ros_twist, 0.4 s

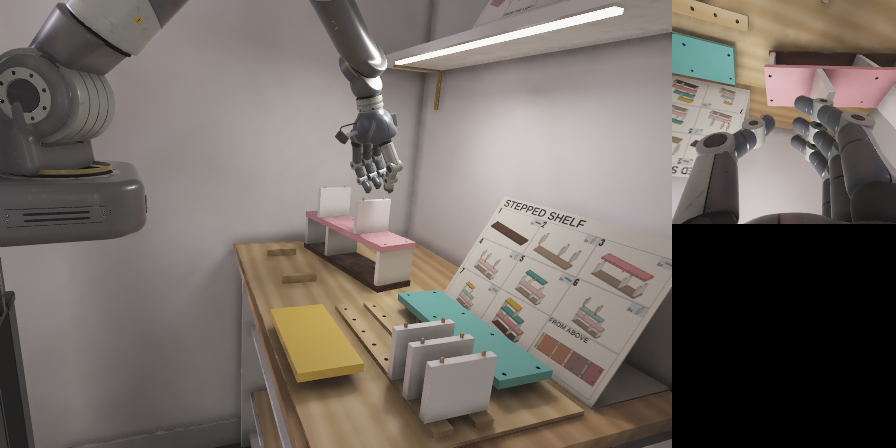R 701 88 284, 31 3 -95, -3 100 2, 22, tips 0 -24 176, 30 22 178, 0 22 178, -30 22 178. Base. Camera 122 -715 419, 48 84 -25, 88 -48 6

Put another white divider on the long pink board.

twist: {linear: {x: -0.090, y: -0.209, z: -0.073}, angular: {x: -0.07, y: 0.00, z: -0.11}}
gripper: {position: 0.023}
thumb: {thumb_x: 0.000, thumb_y: 0.000, thumb_z: 0.000}
index: {index_x: 0.000, index_y: 0.000, index_z: 0.000}
middle: {middle_x: 0.000, middle_y: 0.000, middle_z: 0.000}
ring: {ring_x: 0.000, ring_y: 0.000, ring_z: 0.000}
cmd_vel: {linear: {x: 0.000, y: 0.000}, angular: {z: 0.000}}
